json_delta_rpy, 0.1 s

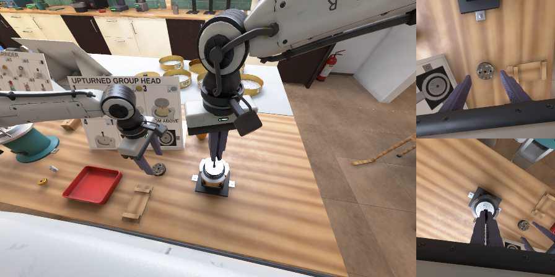R 353 28 197, 0 1 -100, -36 93 1, 4. L 368 251 70, 0 0 -100, -100 -1 0, 71. Base. Head 10 50. Camera 146 13 513, 63 11 -77, 17 -98 0

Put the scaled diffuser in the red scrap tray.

{"right": {"position": {"x": 0.0, "y": -0.5, "z": 0.0}, "rotation": {"roll": 0.0, "pitch": 0.0, "yaw": 2.0}, "grip": 0.00}, "left": {"position": {"x": 0.0, "y": 0.0, "z": -5.0}}}
